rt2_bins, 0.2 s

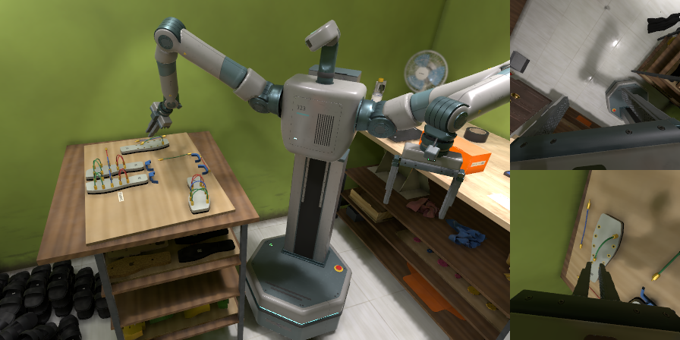R 123 -834 119, -1 -61 -79, 36 74 -57, 18. L 472 380 319, 0 0 -100, 0 -100 0, 128. Base. Camera 1315 276 833, -79 -34 -51, -42 91 4

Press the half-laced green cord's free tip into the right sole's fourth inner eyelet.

0 128 120 118 128 130 130 219 128 128 128 128 128 128 0 128 128 128
